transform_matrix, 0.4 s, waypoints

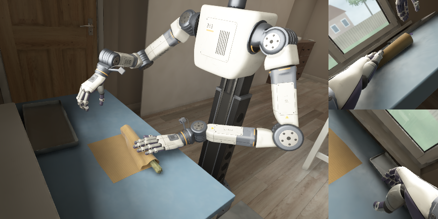R 571 -248 101, -1 0 -100, 97 24 -1, 62, tips 15 8 124, 21 85 125, 4 85 125, -13 86 121, -28 88 109. L 442 39 -27, 47 -23 -85, -83 20 -52, 30, tips 56 -104 74, 27 -144 97, 5 -153 101, -18 -145 97, -40 -125 83. Base. Camera 895 590 556, -59 -67 -45, -78 61 11
right matrix: -0.240 0.971 -0.008 0.571 0.971 0.240 0.003 -0.248 0.005 -0.007 -1.000 0.101; gripper: 0.062; thumb: 0.015 0.008 0.124; index: 0.021 0.085 0.125; middle: 0.004 0.085 0.125; ring: -0.013 0.086 0.121; little: -0.028 0.088 0.109
left matrix: -0.294 -0.832 0.470 0.442 -0.951 0.205 -0.232 0.039 0.097 -0.515 -0.851 -0.027; gripper: 0.030; thumb: 0.056 -0.104 0.074; index: 0.027 -0.144 0.097; middle: 0.005 -0.153 0.101; ring: -0.018 -0.145 0.097; little: -0.040 -0.125 0.083
base: 0.000 0.000 0.000

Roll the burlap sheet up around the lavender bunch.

right matrix: -0.240 0.971 -0.008 0.571 0.971 0.240 0.003 -0.248 0.004 -0.007 -1.000 0.101; thumb: 0.015 0.009 0.124; index: 0.021 0.084 0.125; middle: 0.004 0.084 0.125; ring: -0.013 0.085 0.121; little: -0.027 0.088 0.109
left matrix: -0.306 -0.834 0.459 0.397 -0.947 0.216 -0.239 0.045 0.100 -0.508 -0.856 -0.029; thumb: 0.056 -0.104 0.075; index: 0.026 -0.143 0.097; little: -0.040 -0.122 0.087
